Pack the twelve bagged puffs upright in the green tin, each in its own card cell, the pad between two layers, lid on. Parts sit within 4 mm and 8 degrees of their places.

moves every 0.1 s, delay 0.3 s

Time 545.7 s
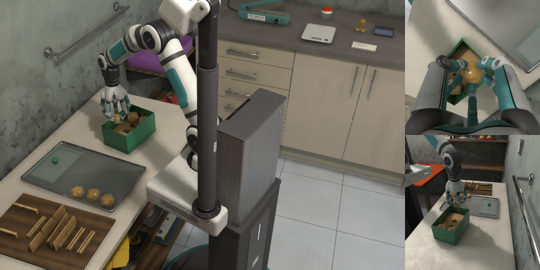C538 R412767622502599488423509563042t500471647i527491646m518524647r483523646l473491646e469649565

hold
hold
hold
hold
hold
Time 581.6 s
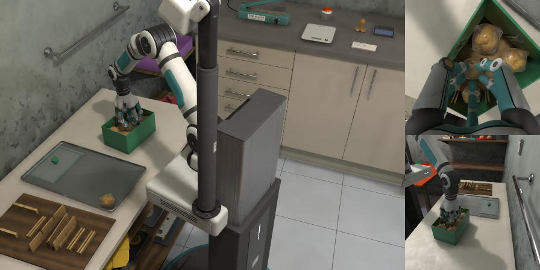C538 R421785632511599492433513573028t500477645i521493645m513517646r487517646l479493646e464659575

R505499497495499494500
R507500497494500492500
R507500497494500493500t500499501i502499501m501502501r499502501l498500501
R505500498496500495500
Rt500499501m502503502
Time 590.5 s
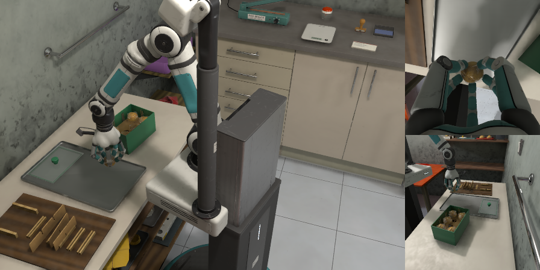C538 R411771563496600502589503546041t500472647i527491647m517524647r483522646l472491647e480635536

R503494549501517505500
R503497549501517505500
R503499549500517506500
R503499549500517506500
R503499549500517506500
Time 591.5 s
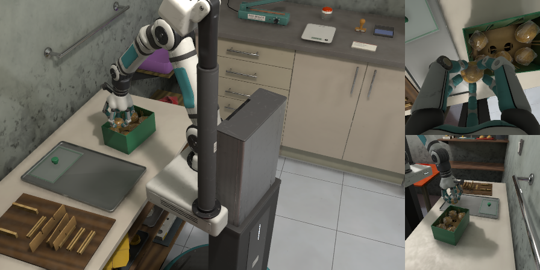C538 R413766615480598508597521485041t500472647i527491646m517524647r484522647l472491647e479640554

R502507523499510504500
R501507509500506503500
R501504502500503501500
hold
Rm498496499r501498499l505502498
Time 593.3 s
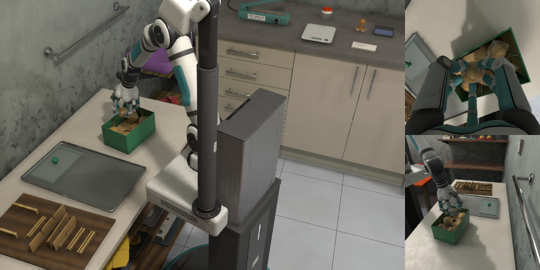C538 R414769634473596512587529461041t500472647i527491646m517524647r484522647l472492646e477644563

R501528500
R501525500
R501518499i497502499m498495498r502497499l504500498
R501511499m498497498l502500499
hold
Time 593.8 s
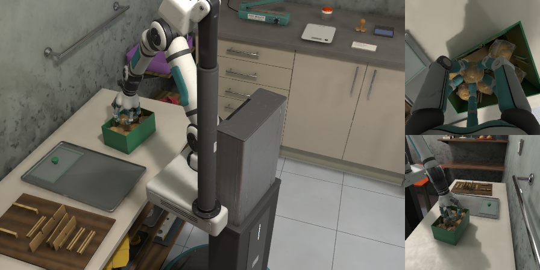C538 R414782634472595512587530461039t500473646i525491646m517523647r484522646l473492646e473650570

Rm498499500r501500500
Ri498501499m499499500
R501501500
R501499500
hold
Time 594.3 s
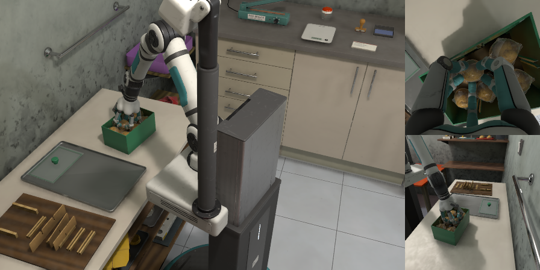C538 R414786634472595512587530461036t500473646i525491646m516521646r485520646l474492645e472651571

hold
Rt500502499r501499499
hold
hold
hold
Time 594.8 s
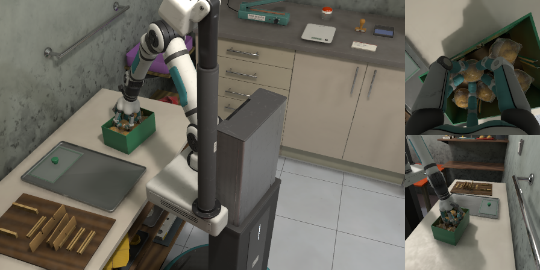C538 R414786634472595512587530461037t500474646i525491646m516522646r485521646l474492645e472651571

Rl501501500
hold
Rt500501500i499501500m499499500r500499500
Rt500499500i501500500m500501500r500501500l500500499
hold
Rt500499500m501501500r499501500l499499500
Rt500499500i501500500m501501500r499501500l499499500
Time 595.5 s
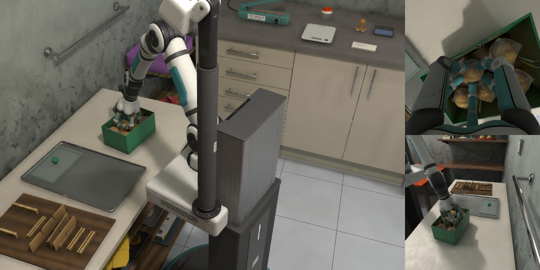C538 R414786634472595512587530461037t500474646i525491646m516522646r484521646l474492646e472651571

Rt500498500i502499500m501502500r499502500l498499500
Rt500497500i503499500m502502500r498502500l498499500
Rt500498500l499500500
Rt500498500i502500500m501502500r499502500l499500500
Ri502500501r499502501l498500501
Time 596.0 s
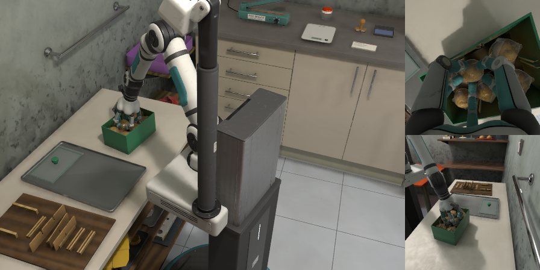C538 R414786634472595512587530461041t500471646i527490646m517523646r483522646l472491645e472651571

R501498500t500498500i502500501r499502501
R500496500l498499501
R500496499
Ri501500500
hold
R501499500
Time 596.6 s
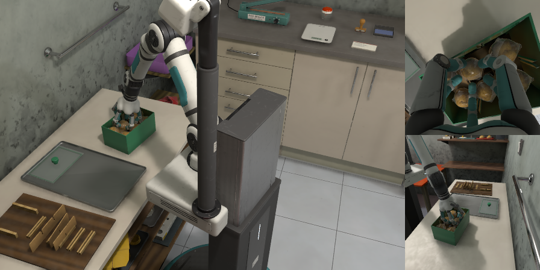C538 R413785635472595512587530461048t500468646i530490646m519526646r481525646l470490646e472651570

Rt500499500
Rt500503500i497501500m498498500r502497500l503501500
Rt500506500i496502500m498497500r503496500l504502500
Rt500509500i496502500m498497500l504502500
Rt500504500i495502500m498496500r503496500l504501500
Rt500504500i495501500m498497500r503497500l505501500
Ri496501500m497497500
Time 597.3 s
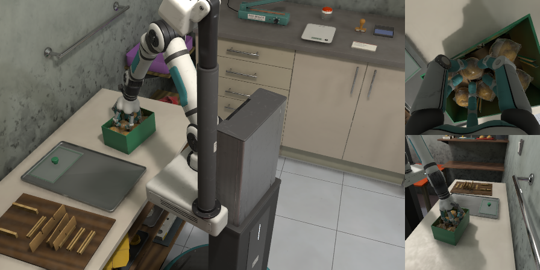C538 R414785634472595512587530461040t500473646i527491647m517523646r484522646l473491646e472651570

Rt500503499i496501498m498497498r502497498l504501498
Rt500503499i496501498m497496498r503496498l504501498
Rt500499500i501500500m501501500r499500500l499500500
Rt500501500i497501500m499498500r501498500l503501500
R501499501501499500500
R500499503503497499500i497501499r502498499l503501499
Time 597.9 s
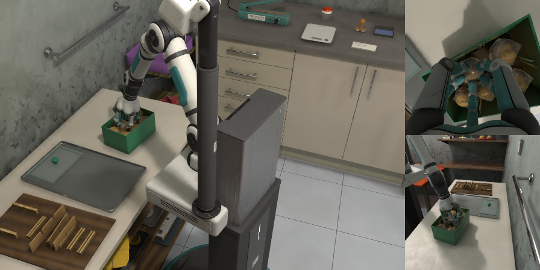C538 R414785634472595512587530461028t500478646i521493645m513518645r487517645l479493645e472651570

R499499505504496499500
R498499505504495499500
R499499503503496499500
Rt500498501i503499502m501502502r498503502l498499502
R501500500501500500500l497499502
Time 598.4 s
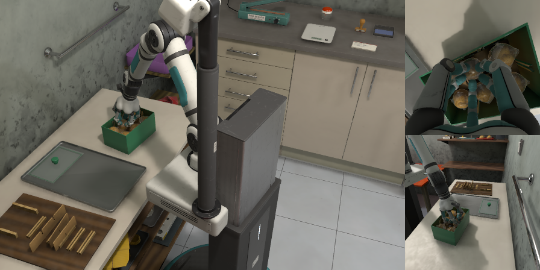C538 R413784636473595515589531466026t500479646i520494645m512517645r488517645l480493645e472651570

hold
Ri501500500r499501500
hold
Rl499500500
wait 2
Rl498500501
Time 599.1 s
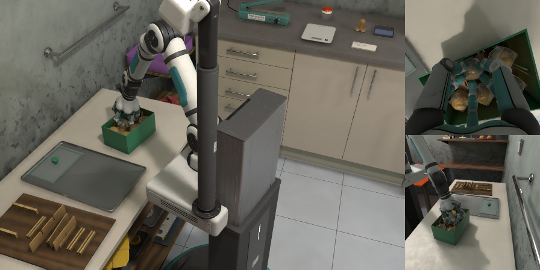C538 R413785637473595517590531469031t500477647i522493647m514519647r486519646l478493646e471651570

R501498499499500499500
R501496499498499498500
R500491500497499495500l500501500
R500485500496500492500l501500500
R500480498494500489500
R500477493493500487500
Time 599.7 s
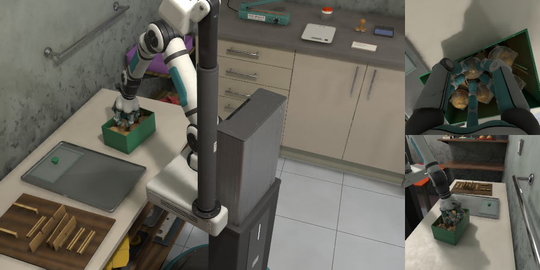C538 R413783636477596514591526469031t500477647i522493647m514519647r486519646l477493647e471651570

R497477484494500489500
R493479469496500494500
R490482458
R489484454
R489485455500500500500
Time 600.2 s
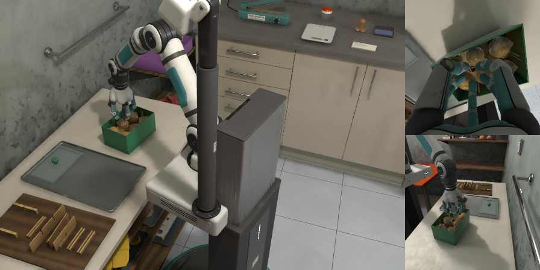C538 R411772629494600503594506467031t500477647i522493647m514519647r486519646l478493647e469649565

R489486458
R491488465
R494491476
R498494487
R500498495
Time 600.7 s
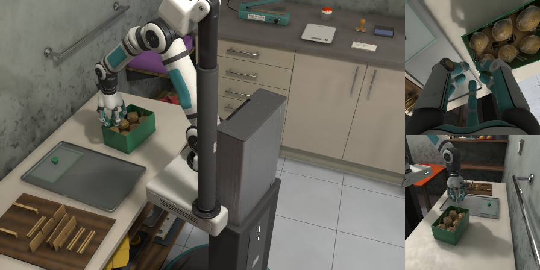C538 R405765608495600504594506467031t500477647i522493647m514519647r486519646l478493647e471643554

R501499499
hold
hold
hold
hold
hold
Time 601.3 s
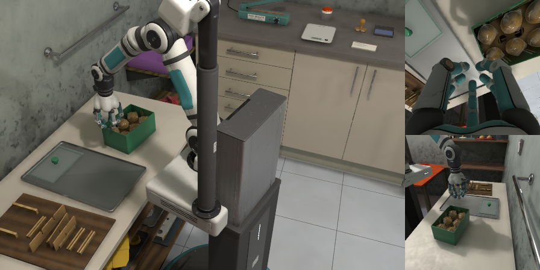C538 R404764603495600503594506467031t500477647i522493647m514519647r486519646l478493647e472641550

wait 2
R500500498500498500500t500502500i498500500m499499500r501498500l502501500
R499500494500495500500t500503498i495501498m497495497r503496498l506502497
R497500487500490499500t500501500i499500500m499499500r500499500l501501500
R495500481500485499500r500500501
R493501478501483498500i501500501
R493501477501482498500
R492501476500481499500
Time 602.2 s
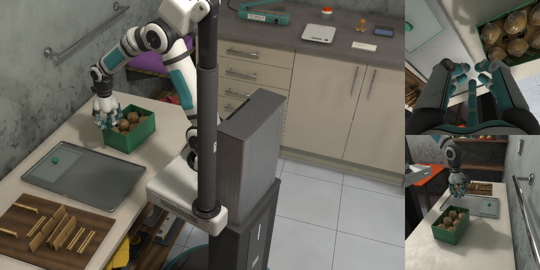C538 R403764599495600503597505477026t500479646i520493646m512517646r487517646l481494646e472641549

R492501477499481499500
R493501477499482498500
R493501477500482498500
R493501477500481499500
R493501477499481499500
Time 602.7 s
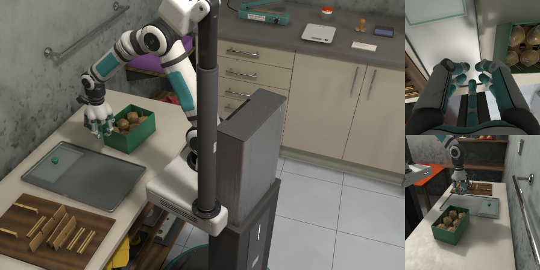C538 R398765587498600502599502511028t500478647i521493647m513518647r487518647l480494647e469641545

R493501477499482499500
R493501477499482499500
R493501477499482499500
R493501477499481499500
R493501477499481499500
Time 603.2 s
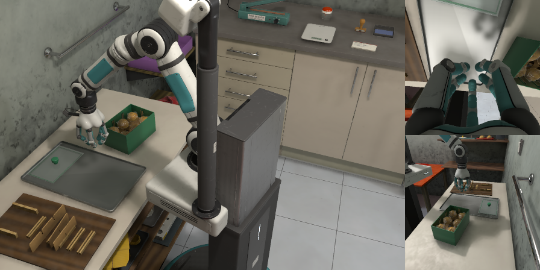C538 R393766574500600501590499544028t500478647i521493647m513518647r487518647l480494647e467641541

R493501477499482499500
R493501477499482499500
R493501477498482499500
R493501477498481499500
R493501477498481499500
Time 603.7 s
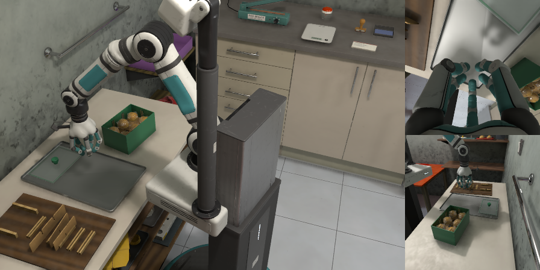C538 R389767561502600500569498572028t500478647i521493647m513518647r487518647l480494647e464642537

R493501477499482499500
R492501477499482499500
R493501477498482499500
R493501477498482499500
R493501477498482499500
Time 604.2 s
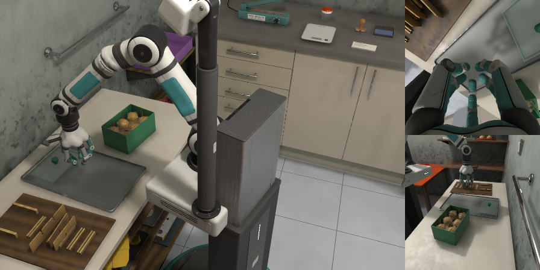C538 R384768549505600500540499592028t500478647i521493647m513518647r487518647l480494647e460644533

R493501477498481500500
R493501477497481500500
R493501477497482499500
R493501477498482499500
R492501477498482500500
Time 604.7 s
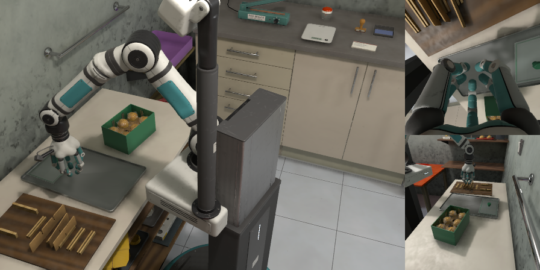C538 R379769536507600498506501600028t500478647i521493647m513518647r487518647l480494647e456646529

R493501477498482500500
R493501477497481499500
R494502478497481499500
R493504479497482500500
R494506479497482500500
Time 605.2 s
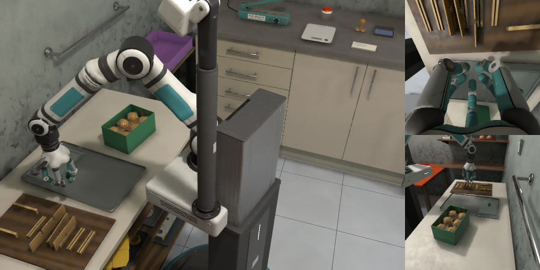C538 R374771523509600497472505596028t500478647i521493647m513518647r487518647l480494647e451649524

R494507479497482500500
R494509480497482500500
R494511481497482500500
R494513482497482500500
R495515482497481500500
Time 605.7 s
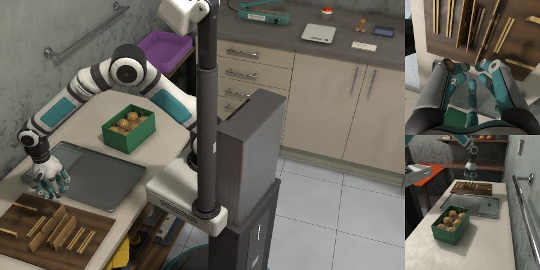C538 R370774512511599496441510580028t500478647i521493647m513518647r487518647l480494647e446653520

R495515482497481500500
R495515482497482500500
R495514484497483500500
R495512485497484500500
R497509488498488500500
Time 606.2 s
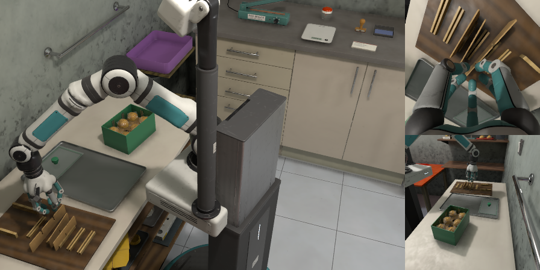C538 R367781503514599495419514557028t500478647i521493647m513518647r487518647l480494647e440659516

R499505493498493500500
R500501498499497500500
R501499500
hold
hold
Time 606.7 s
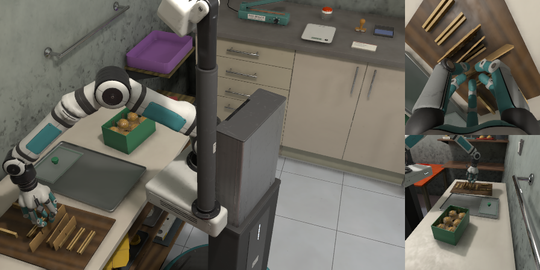C538 R364787496516599494408517534028t500478647i521493647m513518647r487518647l480494647e436665513

hold
R502504500
R503509501
R502511501
R501511500
R502510500
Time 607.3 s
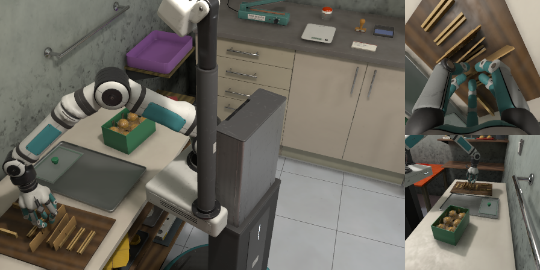C538 R364790496516599494408517534028t500478647i521493647m513518647r487518647l480494647e435666513

R502508500
R501504501
hold
hold
hold
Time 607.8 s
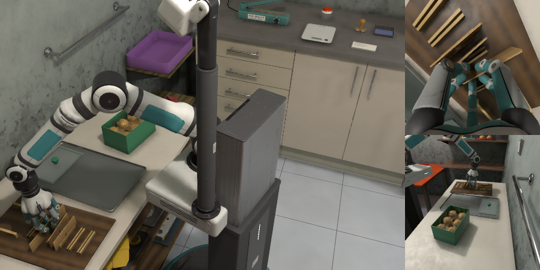C538 R365795496516599494408517534028t500478647i521493647m513518647r487518647l480494647e433669512

R501499500500500502500t500503500i496501500m498497500r503496500l504501500
R501499500501500505500t500505500i495502500m497495500r504495500l506501500
R502499500503500508500t500505500i495502500m497495500l506502500
R502498499504500510500t500505500i494502499m496495499r504495499l506502499
R502499499503500509500t500505500
R502499500502500506500t500502498i495501497m497496497r503495497l505502497
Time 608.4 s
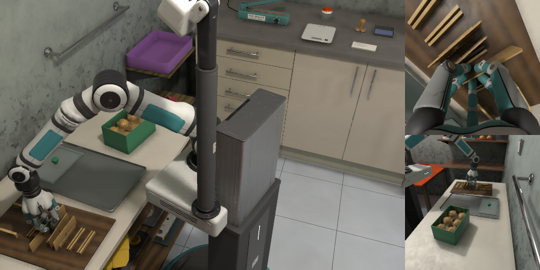C538 R364795496509599496407510535019t500482647i517495647m510514647r490514647l484495647e435666512

R501499501501500503500t500504497i492503495m495492495r506492495l509503495
Rt500505496i489504493m493490493r507490493l512504493
hold
Rt500502499i494503497m495495496r504494496l507504496
Rt500499501i498502499m498498499r502498499l503502498
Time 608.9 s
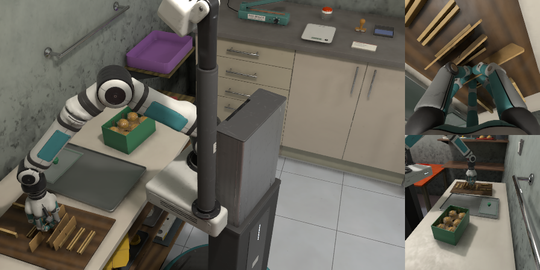C538 R364795496500600500406500535009t500488644i512495645m508510645r493510646l488495646e438663511

hold
R502496500
R501490500r502497498
R501481501
R501470501
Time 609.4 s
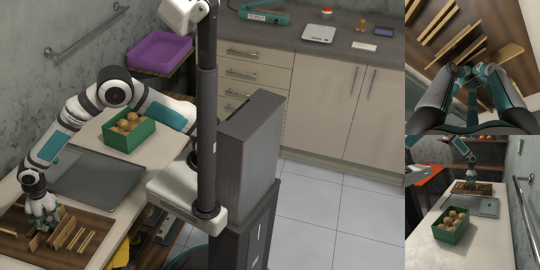C538 R364795496500600500406500535010t500487645i513494646m508511646r493511646l488495646e438663511

R504462507
R509460519500501500500
R513462532500502500500
R516466540
R518472545500502500500
